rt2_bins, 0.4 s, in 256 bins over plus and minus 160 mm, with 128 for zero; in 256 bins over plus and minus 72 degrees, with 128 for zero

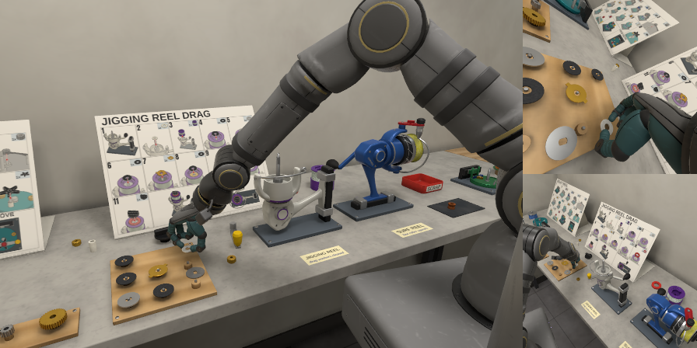R 405 412 26, 0 0 -100, 65 76 0, 9, tips 15 23 91, 15 54 91, 5 37 57. Base. Camera -198 400 390, 92 -22 -33, -23 -97 -1

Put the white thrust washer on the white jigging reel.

0 137 99 186 128 128 119 235 128 128 128 128 128 128 128 128 128 128 128 128
